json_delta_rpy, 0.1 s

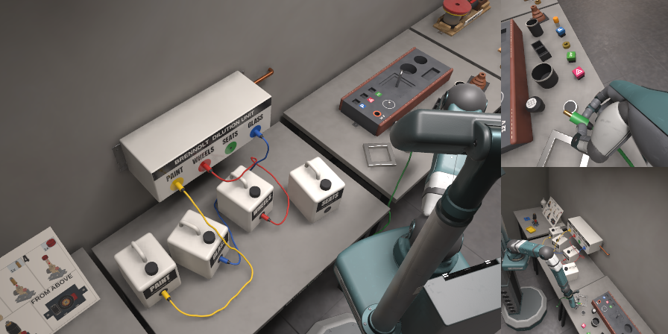R 583 -344 156, 68 24 -69, -22 -83 -51, 4, tips 18 34 107, 18 59 109, 6 46 62. Base. Camera -317 564 1469, 58 -18 -79, -30 -95 0

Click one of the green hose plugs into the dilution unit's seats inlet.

{"arm": {"grip": 0.00}}
